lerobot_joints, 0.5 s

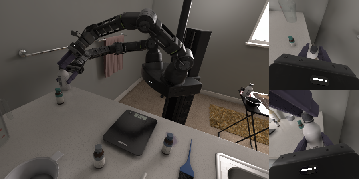R joints 42 89 76 77 -58 26 -48, 740 10 59, 52 78 -34, 83 -56 0, 56. L joints -24 53 10 73 -83 57 93, 737 8 157, 72 28 -64, 37 -93 1, 41. Torso joints 595. Camera 629 865 456, -33 -81 -48, -94 34 8
{"right_j1.pos": 42.0, "right_j2.pos": 89.2, "right_j3.pos": 76.3, "right_j4.pos": 77.4, "right_j5.pos": -58.5, "right_j6.pos": 26.5, "right_j7.pos": -47.7, "right_grip.pos": 50, "left_j1.pos": -23.6, "left_j2.pos": 52.5, "left_j3.pos": 10.0, "left_j4.pos": 72.8, "left_j5.pos": -83.1, "left_j6.pos": 57.3, "left_j7.pos": 92.7, "left_grip.pos": 38, "t1.pos": 594.7}

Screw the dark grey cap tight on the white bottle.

{"right_j1.pos": 42.1, "right_j2.pos": 89.2, "right_j3.pos": 76.4, "right_j4.pos": 77.5, "right_j5.pos": -58.5, "right_j6.pos": 26.5, "right_j7.pos": -47.8, "right_grip.pos": 42, "left_j1.pos": -28.1, "left_j2.pos": 62.6, "left_j3.pos": 8.6, "left_j4.pos": 56.7, "left_j5.pos": -78.3, "left_j6.pos": 70.9, "left_j7.pos": 95.2, "left_grip.pos": 38, "t1.pos": 594.7}
